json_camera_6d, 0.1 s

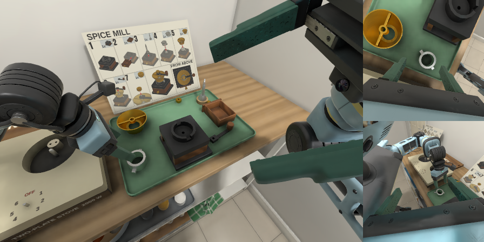R 48 -23 116, -90 30 31, -10 -84 53, 110. L -157 62 385, 30 47 83, 62 56 -55, 80. Base. Head -2 46. Camera 419, 0 -69 -72
{"right": {"position": [0.048, -0.023, 0.116], "rotation": [-0.419, -0.454, -0.787, -0.095, -0.840, 0.535], "gripper": 0.110}, "left": {"position": [-0.157, 0.062, 0.385], "rotation": [0.719, -0.683, 0.126, 0.624, 0.557, -0.548], "gripper": 0.080}, "base": [0.000, 0.000, 0.000], "head": [-0.035, 0.805]}

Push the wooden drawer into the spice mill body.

{"right": {"position": [0.047, -0.023, 0.116], "rotation": [-0.418, -0.454, -0.787, -0.095, -0.840, 0.535], "gripper": 0.110}, "left": {"position": [-0.144, 0.078, 0.396], "rotation": [0.725, -0.670, 0.158, 0.632, 0.557, -0.540], "gripper": 0.083}, "base": [0.000, 0.000, 0.000], "head": [-0.035, 0.802]}
